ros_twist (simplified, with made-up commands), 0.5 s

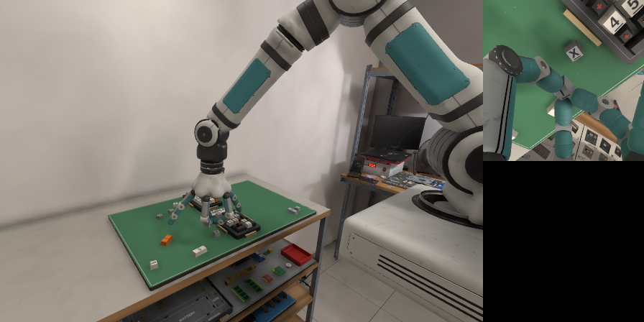R 507 272 61, 0 0 -100, -98 18 0, 15, tips 0 -15 133, 102 -33 138, 9 13 133, -9 13 133, -102 -33 138. Base. Camera -27 583 415, 76 -58 -27, -60 -80 4

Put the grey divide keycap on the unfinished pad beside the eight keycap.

twist: {linear: {x: 0.076, y: -0.155, z: -0.014}, angular: {x: 0.00, y: 0.01, z: 0.41}}
gripper: {position: 0.011}
thumb: {thumb_x: 0.000, thumb_y: 0.000, thumb_z: 0.000}
index: {index_x: 0.000, index_y: 0.000, index_z: 0.000}
middle: {middle_x: 0.000, middle_y: 0.000, middle_z: 0.000}
ring: {ring_x: 0.000, ring_y: 0.000, ring_z: 0.000}
little: {little_x: 0.000, little_y: 0.000, little_z: 0.000}
cmd_vel: {linear: {x: 0.000, y: 0.000}, angular: {z: 0.000}}
